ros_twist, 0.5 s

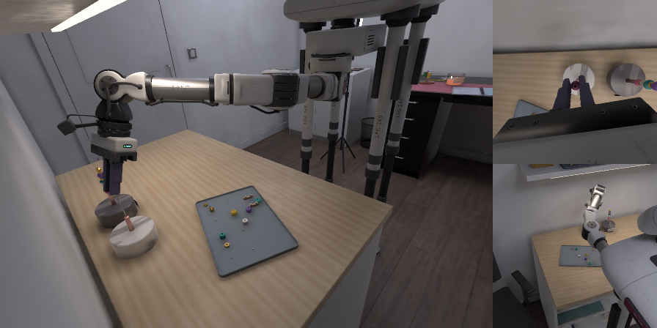R 974 -143 177, 39 6 -92, 15 -99 0, 16. Base. Camera 1066 414 458, -60 -64 -48, -69 71 -9

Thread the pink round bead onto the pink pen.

twist: {linear: {x: -0.003, y: 0.000, z: -0.094}, angular: {x: 0.00, y: 0.00, z: 0.00}}
gripper: {position: 0.000}
cmd_vel: {linear: {x: 0.000, y: 0.000}, angular: {z: 0.000}}
